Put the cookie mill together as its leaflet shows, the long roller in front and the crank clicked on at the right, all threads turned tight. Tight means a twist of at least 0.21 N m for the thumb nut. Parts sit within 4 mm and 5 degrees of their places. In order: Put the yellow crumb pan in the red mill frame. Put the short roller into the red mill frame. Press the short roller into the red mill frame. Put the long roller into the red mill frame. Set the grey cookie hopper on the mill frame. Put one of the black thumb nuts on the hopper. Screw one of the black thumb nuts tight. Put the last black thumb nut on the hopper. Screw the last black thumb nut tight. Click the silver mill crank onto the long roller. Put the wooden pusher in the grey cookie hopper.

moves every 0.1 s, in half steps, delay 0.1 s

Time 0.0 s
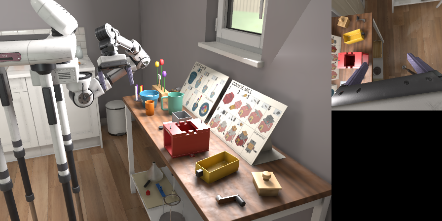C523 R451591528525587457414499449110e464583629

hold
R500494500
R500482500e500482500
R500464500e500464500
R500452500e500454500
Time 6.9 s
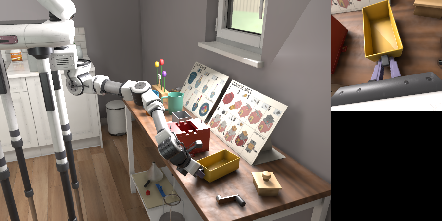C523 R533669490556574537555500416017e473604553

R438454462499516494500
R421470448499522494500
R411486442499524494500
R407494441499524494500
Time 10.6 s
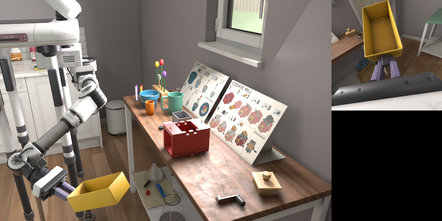C523 R427655435587537468465500406017e425600523

B520539510
B521541510
B522542510
R500498500 B522543510
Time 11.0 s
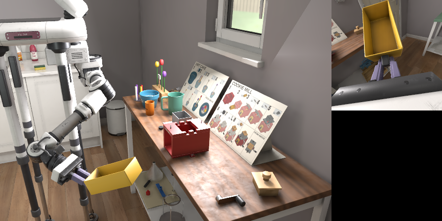C523 R435655456588537470468500405017e431600544

B522544510
B522544510
B522543510
B521541510
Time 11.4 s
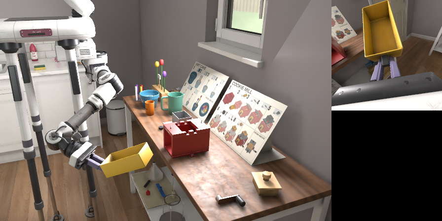C523 R444655483589537473471500404017e438600573

B520539509
B519537508
B517534508
B515530507
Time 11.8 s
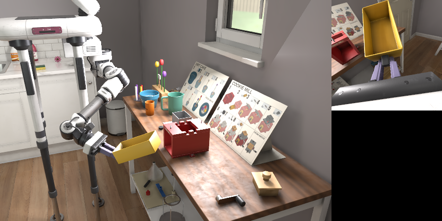C523 R450655504589537475474500404017e442600594

B513526506
B512522505
B509518504
B507513503
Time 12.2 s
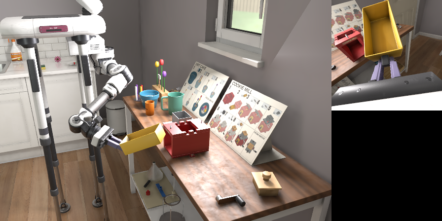C523 R454655518590537477475500403017e444600606

B504507502
hold
hold
hold
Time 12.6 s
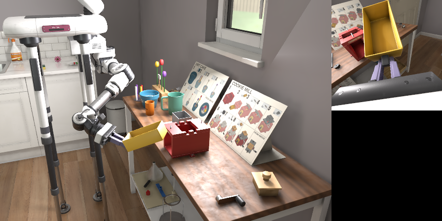C523 R456655521590537477476500403017e444600608

hold
hold
hold
R498502500
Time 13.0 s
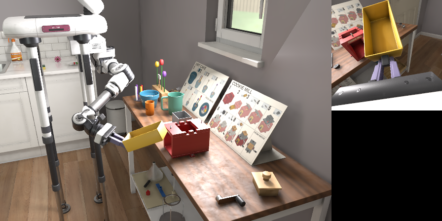C523 R455655521590537477476500403017e444600608

R496508509500494508500
R494518518502488516500
R491526525503484522500
R488532529502480526500
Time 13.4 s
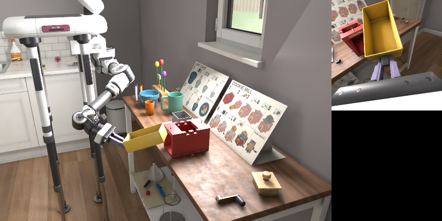C523 R454658524587547484483499401017e445601609

R487534532502478528500
R487534532503478530500
R487532532503480530500
R490530531502480526500
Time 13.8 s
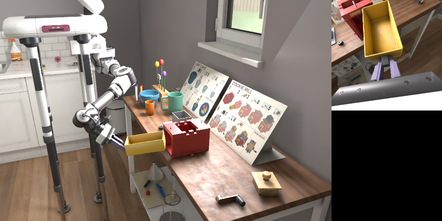C523 R451665531576566498499498400017e448605610

R506524527500484520500
R522518524501490514500
R526508523499494506500
R521504520500494502500
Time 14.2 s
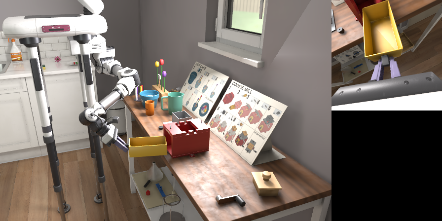C523 R454669536567574505508499400017e452607613

R511500514502492500500
R507500505502486498500
R511500485500480498500
R518500471500474500500
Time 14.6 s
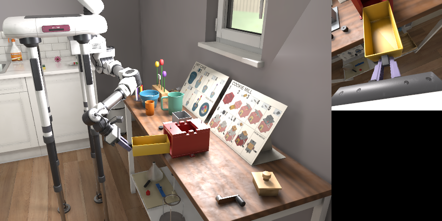C523 R456670538567574510515499401017e454607614

R526502472500476500500
R533502480500480498500
R545500490498486498500
R555500500
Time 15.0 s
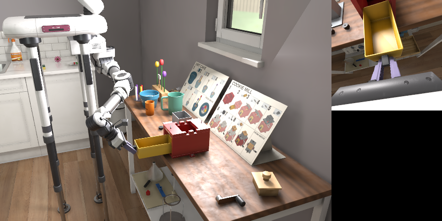C523 R463670533564574521531499405017e444610608

R569502513500498500500
R575502522
R577502524
R575502524
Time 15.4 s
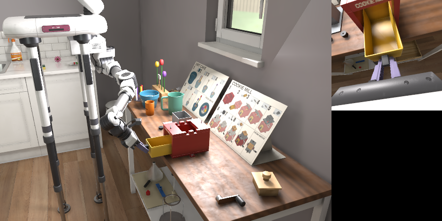C523 R479671537564574522534499406017e451610612

R566502522
R553502517500502498500
R530500508
R511498502
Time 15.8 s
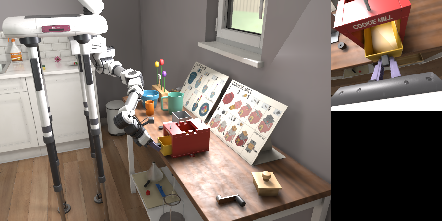C523 R490671540564574522534499406017e457610616

hold
hold
R518498506
R534498513
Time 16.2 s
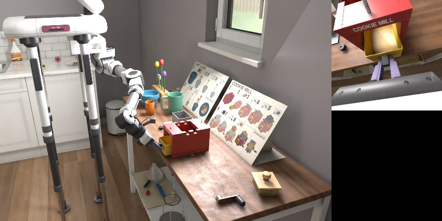C523 R492671541564574522534499406017e458610617

R538500516
R534502513
R527502510
R523502509
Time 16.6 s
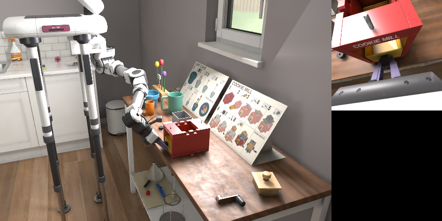C523 R499671544564574522533499406017e462609620

R513502505
hold
hold
R505502503500500500519
hold
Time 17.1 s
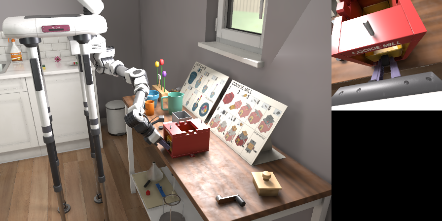C523 R500672544564574522533499406017e463609621

hold
hold
R502500502
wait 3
R484480493
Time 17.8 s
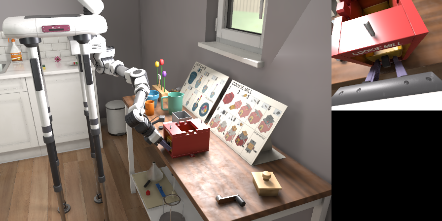C523 R501672545564574522533499406036e463609621

R463460492
R446442504503508503500
R441436528508516507500
R449440558512522508500e551436556
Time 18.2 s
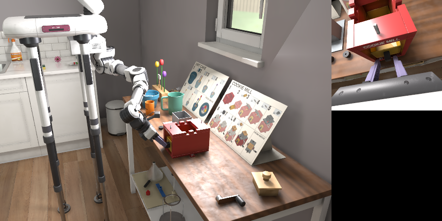C523 R492662545564574520529501404036e466602624

R459450583514528509500e554412570
R466456596517530513500e551408581
R467458600517530513510e545426584
R475458600517532513500e542442589
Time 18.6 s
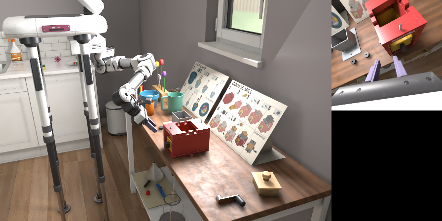C523 R484652562562577515508512401036e477585640

R486458602517532513500e538446596
R498458603517532511500
R506460603517532511500
R516462601517530511500
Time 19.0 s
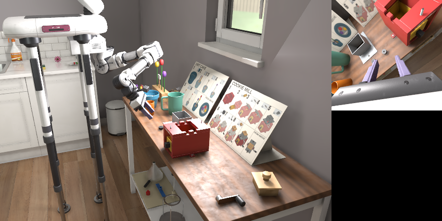C523 R481643583559580509483523404046e484574662

R526464599514530509500
R534466599514530507500e516492630
R540466598514530507500e517518633
R544468597512528508500
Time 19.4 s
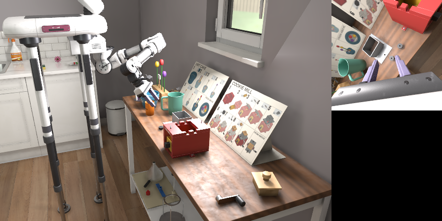C523 R487635604556583504460531413046e487572690

R546470594511528506500
R544470595511528506500
R544470595511528506500
R544470595511528504500
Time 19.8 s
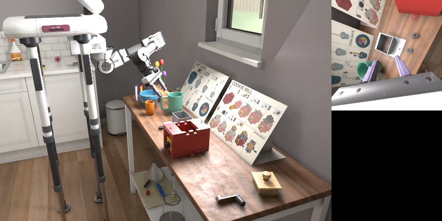C523 R497628625552585499442535427046e482572718

R544470595511530504500
R542470595509530504500
R542472595509530504500
R544472595509530502500
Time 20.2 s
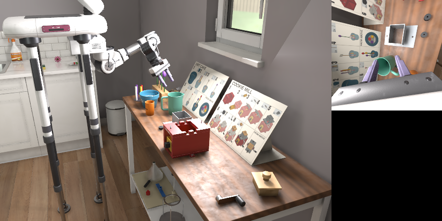C523 R506621645549587494426538444046e470576743

R544472595509530502500
R540476598509530502500
R538480598508530500500e433526566
R537484600508530500500
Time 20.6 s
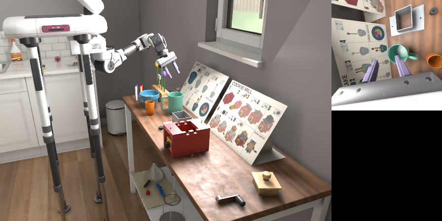C523 R515616666546588488415539464046e456583759

R535488603508528500500
R533494603508528500500
R531498604508528498500
R527502605508528498500
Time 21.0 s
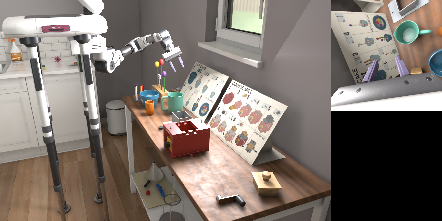C523 R522614688543589484410541485046e444591768

R525504605506526499500
R525508605506526499500
R523512605506526499500
R521516604506526499500
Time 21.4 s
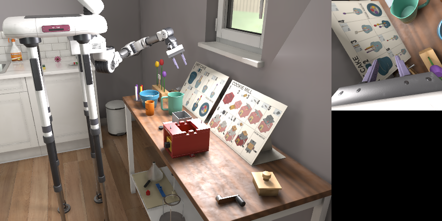C523 R528615711541589479410542505046e435599773

R519518604505524497500
R519522604505524497500
R517526605505526497500
R513532604505528497500
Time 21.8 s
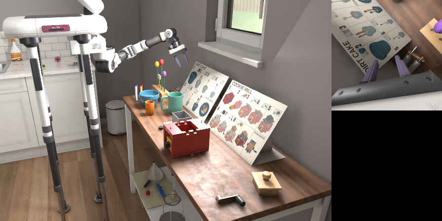C523 R532619734538589475413543523046e431605775

R508538601505530497500
R504548593505532495500
R498560584507534492500
R486576567507536492500
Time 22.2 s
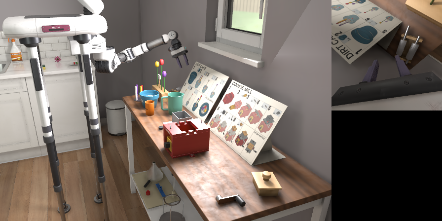C523 R534627752534589470420545541046e429609776

R473588545507536492500
R466592524505536493500
R466590512505532493500
R470576505503526495500
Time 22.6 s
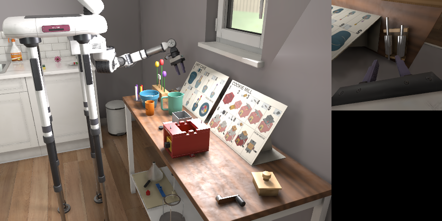C523 R529645763531588465437547562046e424620776

R476554501503520497500
R486528501
R496510501500502500500
hold
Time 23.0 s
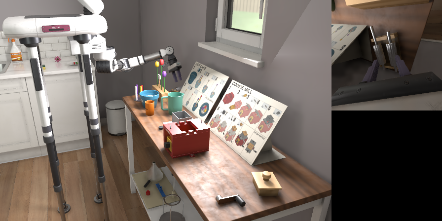C523 R524657764528588462448547571046e419627775

R500500500500500500500
R502504500
R508524500
R516546498
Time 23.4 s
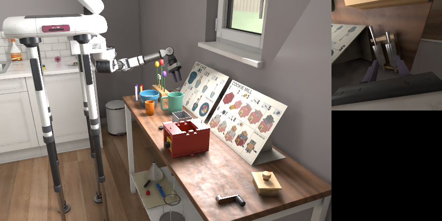C523 R524658764528588462448547571046e420628775

R518556498
R513554495
R507548494
R505538495
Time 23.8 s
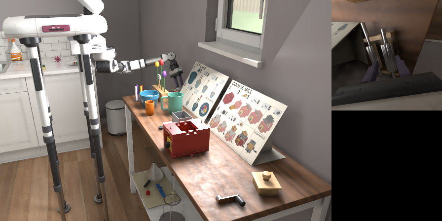C523 R527670763528588462448547571046e422633773

R503522497e501518494
hold
hold
hold
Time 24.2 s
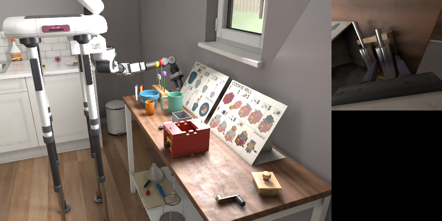C523 R528674762528588462448547571046e422636772

hold
R500500500500498500460
R500500500500500500460
R500500500500500500460
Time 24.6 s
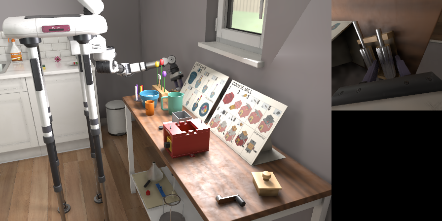C523 R527674762528588462448547571039e422636772

R500500500500500500460
hold
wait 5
R500472500
R502442498
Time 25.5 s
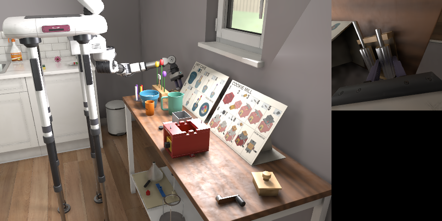C523 R527673762528588462447547571033e422635773

R504414489500498500500
R507404478500494500500
R513398468502492500500
R516398462502490502500
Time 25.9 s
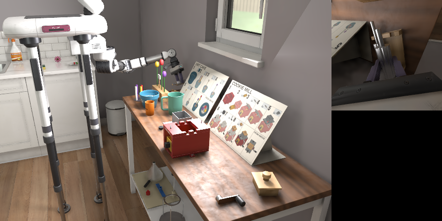C523 R529655759529589464445547570033e424625775

R519398455500490502500
R517400455500490500500
R514402452502488500500
R511404448502488500500
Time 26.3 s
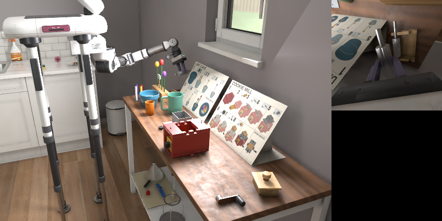C523 R532637751530589466441545566033e429616775

R507408439502486500500
R499416431502484500500
R486432419502482500500e511464495
R475446413500480500500e505470497
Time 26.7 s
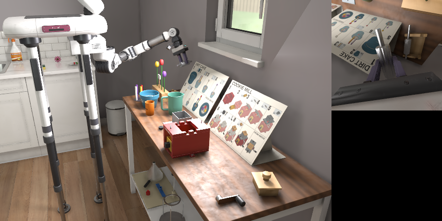C523 R533615736534590473433544559033e434602774

R466466409500478500500
R458482405502478500500
R454494404502478500500
R456502403502478500500
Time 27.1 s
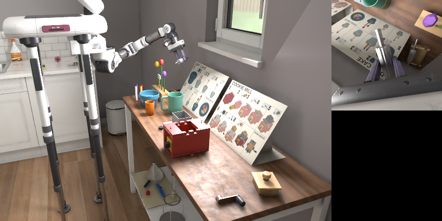C523 R526609716539590480424544548033e434595773

R460506402500480498500
R465508399500480498500
R471510398500480498500
R477512395502480498500
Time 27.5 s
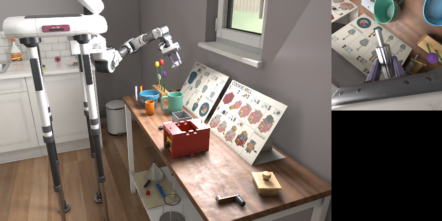C523 R517611695543590487418544536033e441587769

R483512395501480496500e567458452
R489514394499482496500
R493514395499482496500
R497516394499482496500
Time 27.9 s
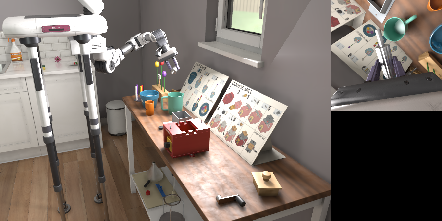C523 R514614672546589493415546524033e456577757

R499514394499484496500e579468411
R503514393499484494500e587500405
R507514394499484494500e583506395
R509514393499484496500
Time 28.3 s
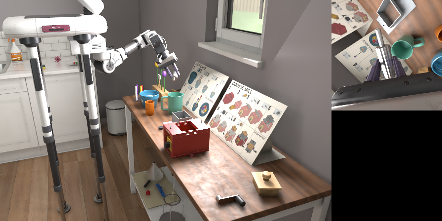C523 R514617652549587499414548515033e470574742

R509512393499484496500
R511512393499486494500
R513514393499486494500
R515514394499486494500
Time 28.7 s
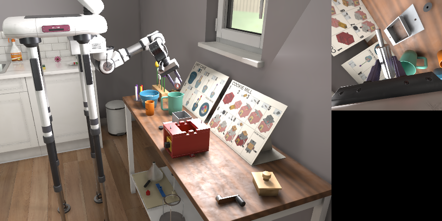C523 R517621626552586505414551503033e484571711

R517516394497486495500e525512384
R518516396496486493500e518518385
R516520396498486492500
R516522396499486494500
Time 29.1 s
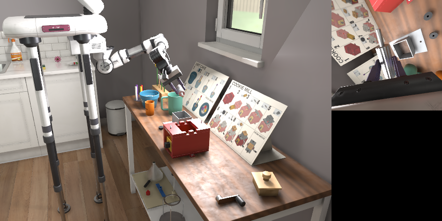C523 R520625606554584509416554494033e488573692

R518524396499486494500
R518526398496486493500
R516530398496486493500
R516532398498486492500e464530383
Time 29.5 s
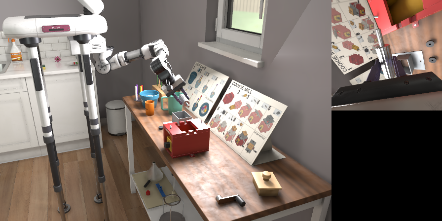C523 R524631581557581515421559483033e485580660

R515532402498486492500
R515530409498488492500
R514524425499490494500
R511518446499494494500
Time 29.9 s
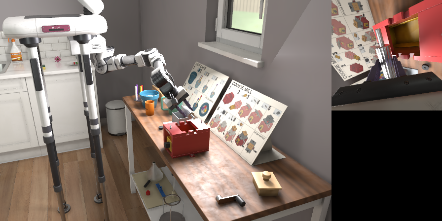C523 R526637562558579520425562475033e478586641

R506508472
hold
R504498501498500500500
hold
